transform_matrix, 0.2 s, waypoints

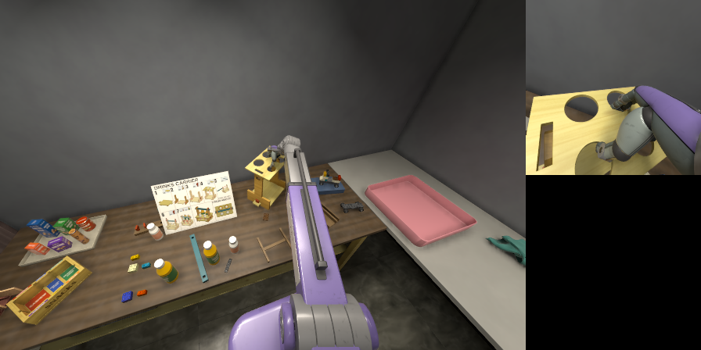R 773 -142 283, 9 26 -96, 99 -15 5, 62, tips 15 9 123, 24 86 123, 6 86 123, -8 29 64, -17 31 56. Base. Camera 36 144 897, 70 -23 -67, -31 -95 0
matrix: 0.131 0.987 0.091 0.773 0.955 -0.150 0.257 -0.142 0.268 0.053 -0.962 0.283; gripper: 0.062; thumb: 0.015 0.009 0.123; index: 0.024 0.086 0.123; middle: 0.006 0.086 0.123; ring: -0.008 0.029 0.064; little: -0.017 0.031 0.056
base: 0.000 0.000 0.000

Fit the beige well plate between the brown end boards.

matrix: 0.083 0.994 0.071 0.780 0.959 -0.099 0.265 -0.138 0.271 0.046 -0.962 0.279; gripper: 0.047; thumb: 0.018 0.046 0.113; index: 0.022 0.064 0.122; middle: 0.006 0.064 0.118; ring: -0.008 0.029 0.063; little: -0.017 0.031 0.057
